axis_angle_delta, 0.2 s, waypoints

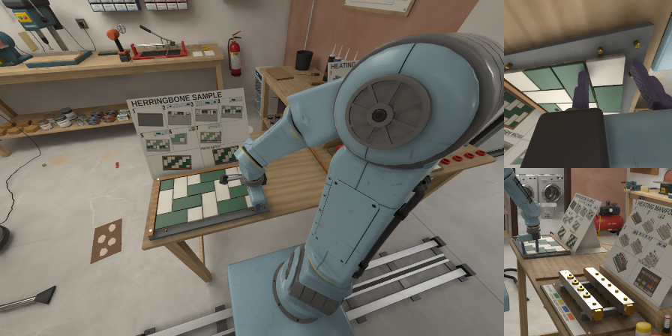R 350 76 34, 10 -2 -100, -100 0 -10, 56. Base. Head -15 47. Camera 17 165 534, 66 -17 -73, -25 -97 0

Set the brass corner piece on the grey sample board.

position: 0.3 -1.4 2.3; rotation: 0.84 0.54 -0.04 0.3; gripper: 5.5
base: 0.0 -0.1 0.0
head: 0.6 0.3
